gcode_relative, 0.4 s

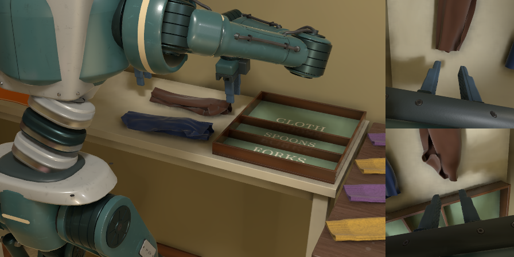R 479 -220 75, 17 -2 -98, 98 -6 18, 32. L 496 54 71, 17 -1 -99, -98 6 -17, 32. Base. Camera -886 -650 719, 82 33 -46, 38 -93 1

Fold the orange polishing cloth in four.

T1 G91 G1 X-1.3 Y1.4 Z0.2
T2 G91 G1 X-0.5 Y5.0 Z0.2 A0.3 B0.4 C0.0 S40.8
